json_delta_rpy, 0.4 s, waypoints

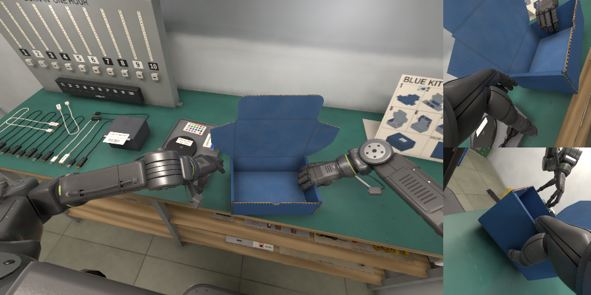R 478 -180 845, 8 19 -98, -32 93 16, 5, tips 14 32 103, 18 50 105, 3 50 104, -11 49 102, -23 48 92. L 407 106 903, 8 -4 -100, -86 50 -9, 79, tips 12 6 104, 18 -85 105, 3 -85 105, -11 -86 103, -23 -85 88. Base. Head 12 50. Camera 129 16 1399, 63 13 -77, 21 -98 0

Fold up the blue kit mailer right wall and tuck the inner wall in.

{"right": {"position": {"x": 0.1, "y": 2.0, "z": 0.5}, "rotation": {"roll": 0.2, "pitch": -0.1, "yaw": -0.1}, "grip": 0.00, "thumb": {"thumb_x": -0.9, "thumb_y": 9.8, "thumb_z": -3.8}, "index": {"index_x": -0.4, "index_y": -3.4, "index_z": -1.2}, "middle": {"middle_x": 0.1, "middle_y": -1.1, "middle_z": -0.2}, "little": {"little_x": 0.4, "little_y": -1.3, "little_z": -0.4}}, "left": {"position": {"x": 0.0, "y": 0.4, "z": -0.4}, "thumb": {"thumb_x": 0.0, "thumb_y": 0.1, "thumb_z": 0.3}, "index": {"index_x": -0.1, "index_y": 0.0, "index_z": 0.1}, "middle": {"middle_x": 0.1, "middle_y": -0.2, "middle_z": 0.0}, "ring": {"ring_x": 0.1, "ring_y": 0.6, "ring_z": -0.2}, "little": {"little_x": -0.1, "little_y": -0.5, "little_z": 0.0}}, "base": {"forward": 0.0, "left": -3.0, "turn_left": 0.0}}
